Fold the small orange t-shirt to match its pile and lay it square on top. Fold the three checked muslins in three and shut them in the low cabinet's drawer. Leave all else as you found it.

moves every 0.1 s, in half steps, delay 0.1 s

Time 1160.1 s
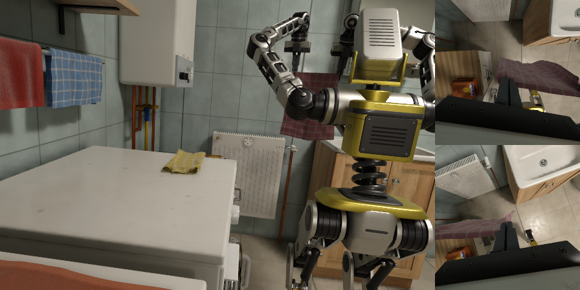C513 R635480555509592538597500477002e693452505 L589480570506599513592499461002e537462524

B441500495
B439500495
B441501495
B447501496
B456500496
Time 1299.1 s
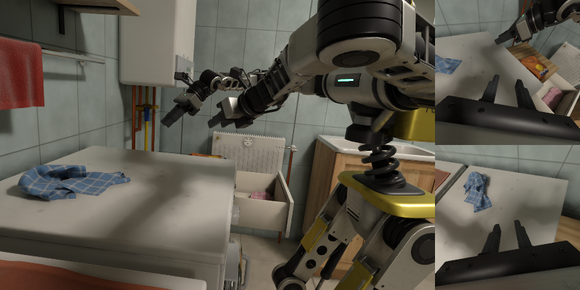C513 R459537470436570467454500589030e545496539 L500530440446550568578500562035e537482333

hold
L500500500
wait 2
R491508484500498500500 L476508478499490498500
R481518466498496501500 L451516455497482497500
R476522457498496501500 L440522446496478495500e510500484
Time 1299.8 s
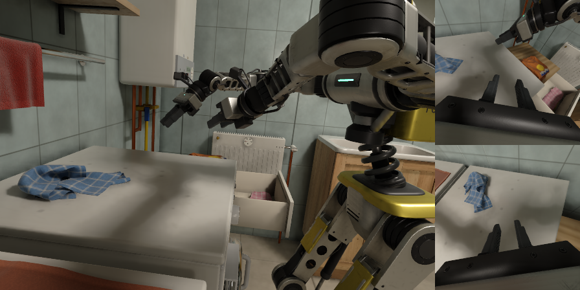C513 R457539466437569466452500588030e542497537 L495531435442551564574500567035e538483332

R477520459500496503497 L441522448496478495497e506496492
R480518462500496503497 L443518449496478495500
R479520460498496501500 L443520446496476495500
R479522460498494501500 L444522445496476495500
R479520460 L443520449495478497500
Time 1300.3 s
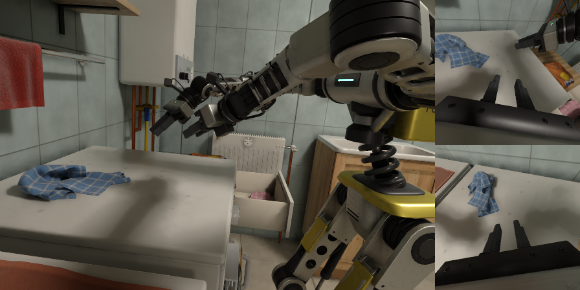C513 R451545455437568462449500586027e535501528 L479537421433556549558499581032e539484329

R480518465500496503500 L438524459496478495500e491500514
R480518467500496503500 L434530470498478494497
R479520470498496501500 L431534472498478494500
R480520467498496501500 L433534471498478494500
R480520467 L433532471498478494500e479514534
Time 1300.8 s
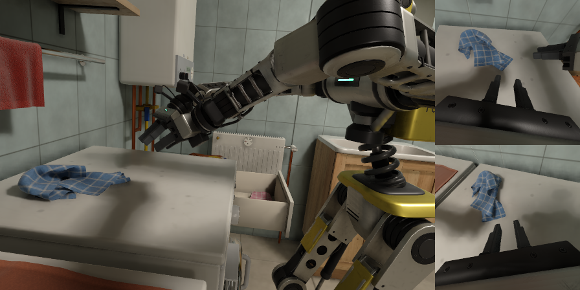C513 R445549447438567460446500584027e530504519 L463544412428560534542499591029e535487335

R480520467500496500500 L432532474498476494500e477512541
R479520470500496500500 L432532474497476497500e479512542
R479518470498496501500 L434534473497478497497
R480518467 L433534471498478494500
R479518470500498503500 L438530474498480494500
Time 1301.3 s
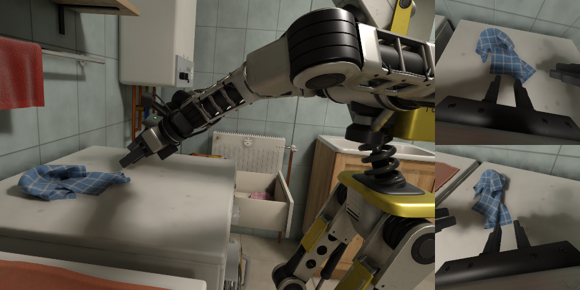C513 R440555438439566457443500582027e525507509 L445553404425564517522500598026e530491347

R487512482 L461518486500488497500
R498504494500498500500 L488506495500496500500
hold
hold
hold
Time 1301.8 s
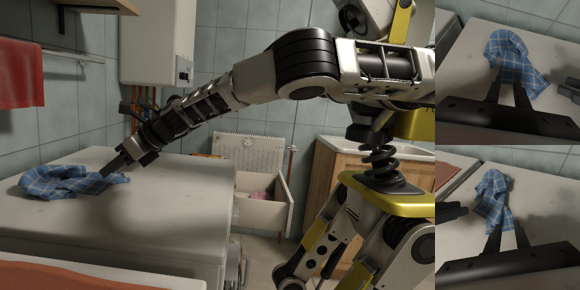C513 R438557435439566456442500581027e525508506 L438557402426566511514500599026e528493351

hold
R493512498 L492514499500504500500
R486528493 L483528502500508500500
R484536490 L479536503500508500500
R485534489 L479534503500508500500
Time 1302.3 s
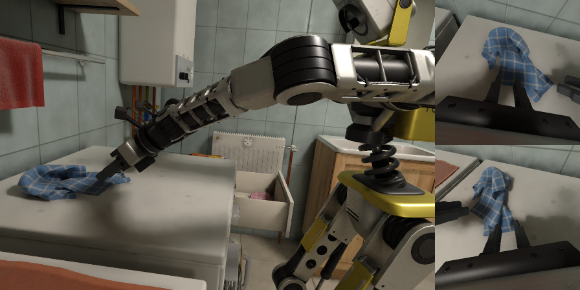C513 R435563433439566456442500581027e524511502 L434562402426566515519500598026e528497353

R486532491 L480534501500510500500
R486530491 L483530502500510500500
R492520494 L490520501
hold
R500500503
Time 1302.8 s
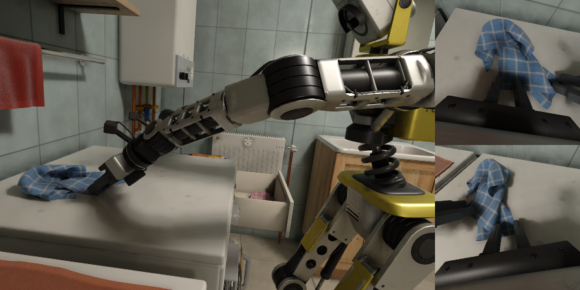C513 R433568432439566456442500581027e524514497 L431568402427566518525500597026e527501357

hold
hold
R500502500 L500502500
R500504500500500500496 L500504500500500500497
R502504499
R500504497500500500496 L500504503500500500496
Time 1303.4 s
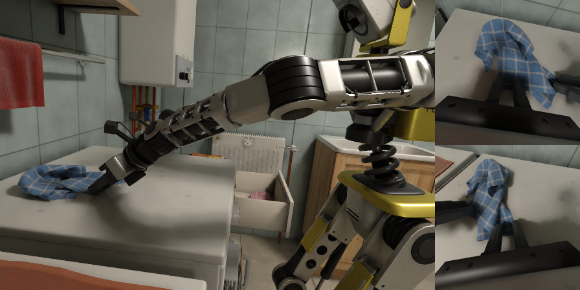C513 R433568432439566456442500581019e524514497 L431568402427566518524500597019e527502357

R502504496 L501504504
R503504497502500499497 L501504504499500498496
R503504497 L501504504
R502504496500500500496 L501504504500500500496
L502504506
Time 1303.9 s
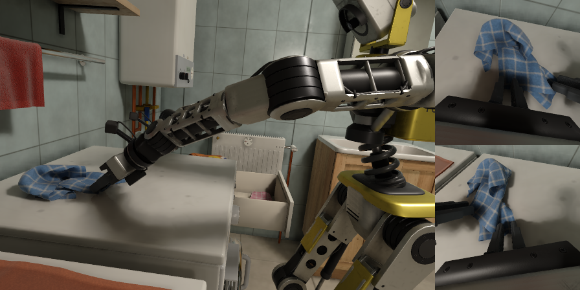C513 R433568431439566456442500581012e524514496 L431568403427566518524500597011e527502358

R503504497502498499497 L502504506500500497497
R505504496
R502504496500500500497 L501504504500500500497
R502504496 L501504504
R503504497 L501504504
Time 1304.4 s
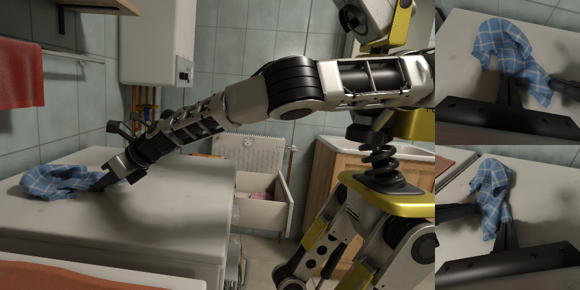C513 R434568430439565456441500581002e524514497 L432568404427566518524500597002e527502358

R503504497 L502504506
R503504497
L501504504
hold
hold
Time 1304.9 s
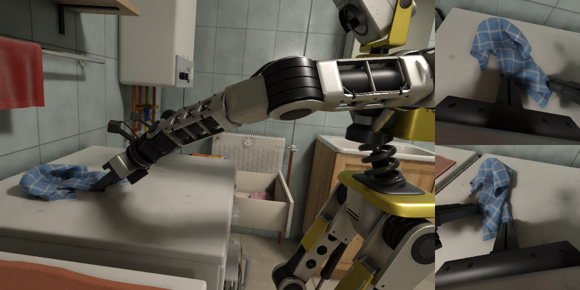C513 R434568430438565456441500581002e524514497 L432568405427566518524500597002e527502359

hold
R517478507503510495500 L515480490499500496500e500468482
R530454516503520492500e497460540 L530454479499500493500e506446458
R534436521502526493500 L535438473499498493500
R533442519503524495500 L533444477499498493500
R519464513502516496500 L519466486
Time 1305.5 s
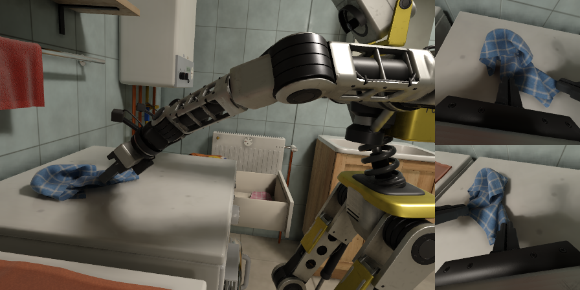C513 R441558433436569466454500589002e524506505 L438558401430569517523500597002e529491349

L506486495499500498500
R500500500
hold
hold
hold
R500500497
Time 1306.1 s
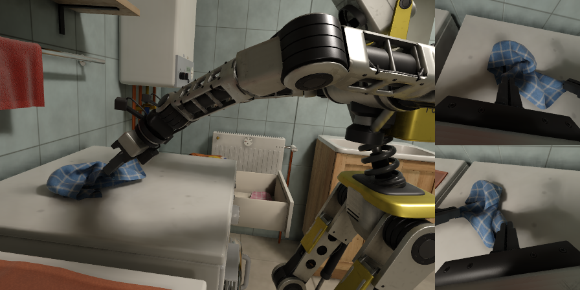C513 R442555434436570470458501591002e524505505 L440555399430570517523500597002e529489348

hold
hold
hold
R514482504502510496500 L512482495499500493500
R528462508503522492500 L525462492498500489500
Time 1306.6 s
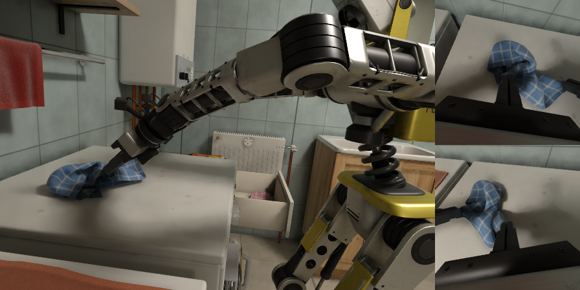C513 R444553434436572474463501593002e524505505 L441553399433572516523500597002e530488347

R535450510503526492500 L532448491498502489500
R535452510502528490500 L532452491497502487500
R535454510502528490500 L529454491497500487500
R536454508502526490500 L531454489497500487500
R535454507503526492500 L531454489497502487500
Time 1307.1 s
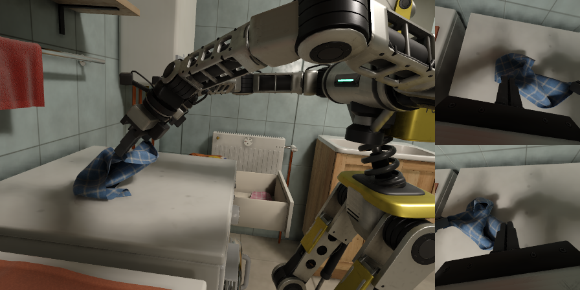C513 R453541437437577489485501599002e523497506 L449541397441579515524500597002e533478342

R535452507502526490500 L531452489497502487500
R542448503502518487500 L539448490495500485500e516462488
R550440499501508486500 L546440489496496483500e521454490
R553438497501504486500 L550438491496496483500
R551438498501504486500 L552438492497496484500
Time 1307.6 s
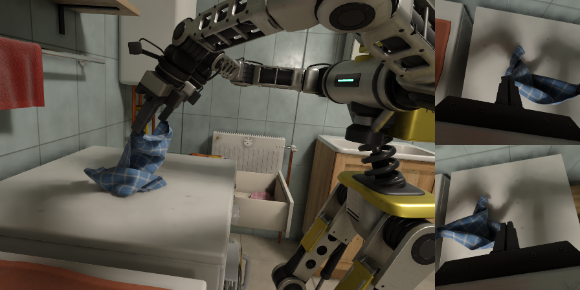C513 R465526437445583499499500600002e522489504 L460526394452587511523500597002e538468338

R551438498499504487500 L550438491497496484500
R551438498499504487500e503458495 L550436491496496483500
R551438498501504486500 L550436491496496483500
R553438497501504486500 L550438491496496483500
R554446495501502486500e506462492 L553448491497496484500
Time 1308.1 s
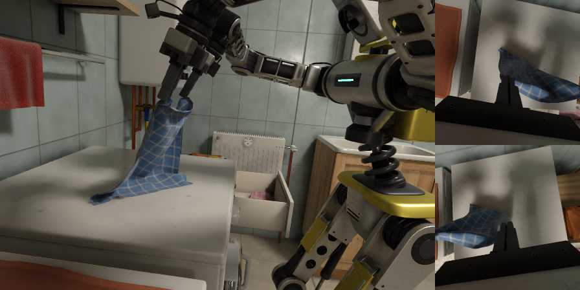C513 R479509437456590501503500600002e523478503 L474508391465594507520500598002e544459336

R553454494499500487500e511450498 L556454494498498486500
R556458494499500487500e518440503 L556458494497500487500
R556456494498500486500e517446498 L556458494497500487500
R556458494500500484500e520448496 L556458494498500486500
R557458493501500486500e524442495 L556458494498500486500
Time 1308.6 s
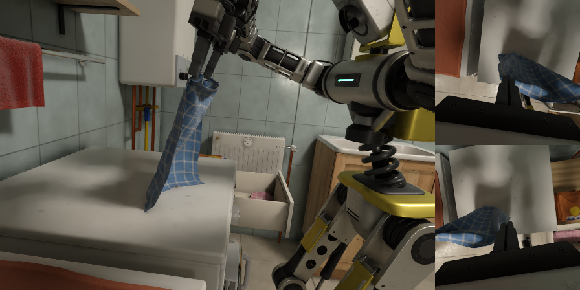C513 R494496435467595501502500600002e528464503 L489496390477597505519500598002e549453334

R557456493499500487500e526446496 L557458493497500487500
R560458493499500487500e527450498 L560458493497500487500
R572472491498500486500e527456498 L572470491497500484500
R586482489498500486500e520468499 L584482490497500484500
R591488489501500486500 L591488489497500484500
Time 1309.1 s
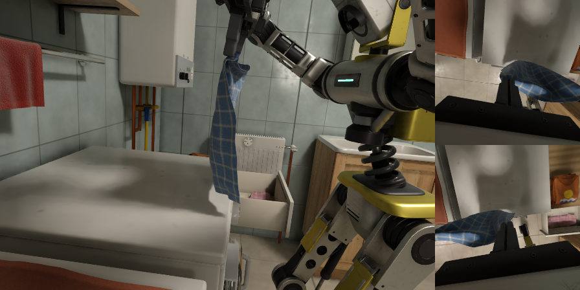C513 R513487433479598500502500600002e535452502 L508487387490599502519500598002e556449331

R586490492499500487500 L587490491497500484500
R554494495501500492500 L553496494
L517498498499500496500
hold
hold
